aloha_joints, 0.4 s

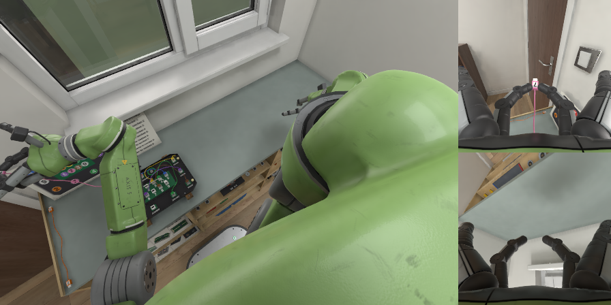R joints 70 -21 75 63 57 -115 -88, 323 -621 209, 44 -24 -87, 48 88 0, 126, tips 18 -98 131, 18 104 128, -18 21 146, -18 -22 147. L joints -26 -21 79 58 -50 -120 -165, 516 264 423, 32 95 -4, 95 -32 0, 126, tips 18 102 129, 18 -104 128, -18 -11 146, -18 13 147. Torso joints 699. Base. Camera 85 -41 788, 39 -29 -87, -60 -80 0
[-0.447, -0.358, 1.378, 1.010, -0.879, -2.091, -2.886, 1.00, 0.018, 0.102, 0.129, 0.018, -0.104, 0.128, -0.018, -0.011, 0.146, -0.018, 0.013, 0.147, 1.223, -0.362, 1.314, 1.097, 1.000, -2.004, -1.532, 1.00, 0.018, -0.098, 0.131, 0.018, 0.104, 0.128, -0.018, 0.021, 0.146, -0.018, -0.022, 0.147, 0.699, 0.000, 0.000, 0.000]

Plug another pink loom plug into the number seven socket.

[-0.289, -0.478, 1.369, 1.048, -0.925, -1.875, -2.913, 1.00, 0.018, 0.102, 0.129, 0.018, -0.104, 0.128, -0.017, -0.004, 0.143, -0.020, 0.007, 0.144, 1.222, -0.361, 1.313, 1.097, 0.999, -2.003, -1.532, 1.00, 0.018, -0.098, 0.131, 0.018, 0.104, 0.128, -0.018, 0.021, 0.147, -0.018, -0.022, 0.147, 0.699, 0.000, 0.000, 0.000]
